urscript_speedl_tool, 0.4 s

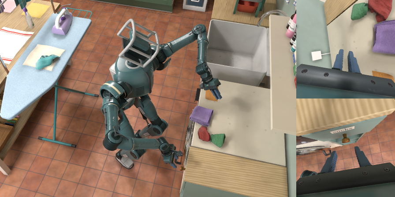R 175 1638 784, 43 90 -10, -23 0 -97, 50. L 445 1416 1115, 54 66 -52, -49 75 45, 14. Base. Camera 2458, 0 79 61, 100 0 0

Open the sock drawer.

speedl(in_tool([0.013, 0.005, 0.054, 0.01, 0.00, -0.02]), a=5) # right
rq_move(138) # right
speedl(in_tool([0.000, 0.000, 0.000, 0.00, 0.00, 0.00]), a=5) # left
rq_move(223) # left
set_base([0.000, 0.000, 0.000])
